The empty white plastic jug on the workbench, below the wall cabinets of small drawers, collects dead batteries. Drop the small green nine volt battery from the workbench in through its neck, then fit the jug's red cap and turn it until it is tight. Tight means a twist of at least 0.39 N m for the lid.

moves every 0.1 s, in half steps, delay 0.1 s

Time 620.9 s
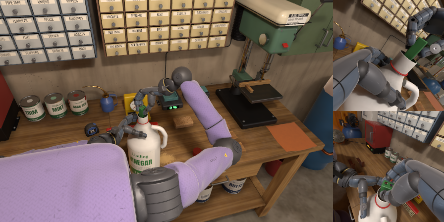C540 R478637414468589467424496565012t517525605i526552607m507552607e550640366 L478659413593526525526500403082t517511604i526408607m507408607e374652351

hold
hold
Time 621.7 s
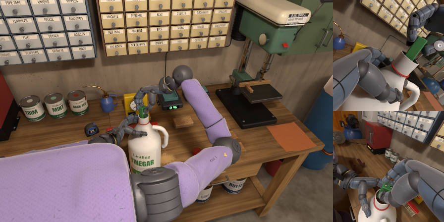C540 R479635415468588466424497565019t517521605i526555607m507555607e549639366 L478659413593526525525501403066t517499605i526418607m507418607e374652351

R570484521510498489500t500471499i500531499m500527500 Lt501473499i500519499m500510500
R597506530509498491500t500476498i500527499m500525499
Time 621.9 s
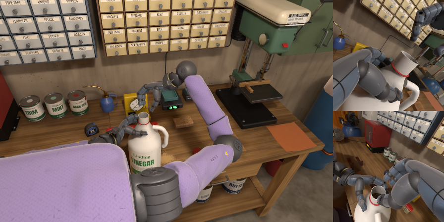C540 R485632417471591470423497564045t517509606i526570607m507570607e550637367 L478659413593526525525501403063t517498606i526419607m507419607e375652351

R605528532510496489500t500485498m500518499 Lt500473497i500521497m500512499
R603544531511496488500t500494499
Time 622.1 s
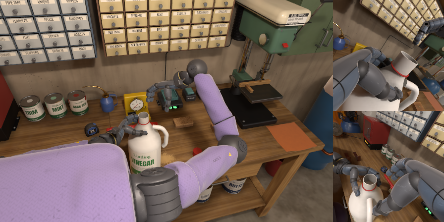C540 R496634421474593473423497563078t517493605i526586607m507586607e553635364 L478659413593526525525501403061t518497606i526419607m507419607e375652351

R592560527509498487500 Lt500473497i500520498
R583574523511498488500m500501500
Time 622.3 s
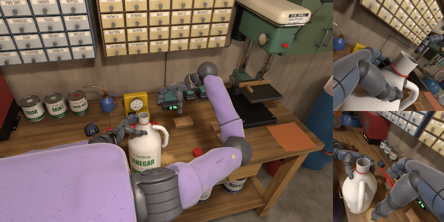C540 R507640424479595476422499562083t517489604i526591606m507591606e555634362 L478659413593526525526501403061t518497606i526420606m507420606e375652351

R573586520510496489500
R565594518508496488500
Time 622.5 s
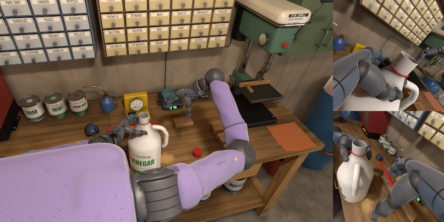C540 R516649427483596479421499561083t517489604i526592606m507592606e557635359 L478659413593526525525501403061t518497606i526420606m507420606e374652351

R559598517510498489500
R555600515510498489500
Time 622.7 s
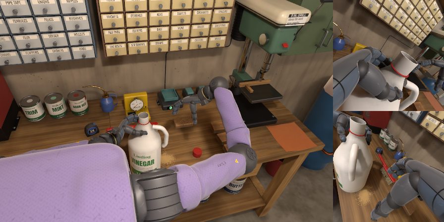C540 R523660430487597482420501561083t517489604i526592606m507592606e558637357 L478659413593526525525501403061t518497606i526420606m507420606e374652351

R554600512510498489500
R552602513508498488500
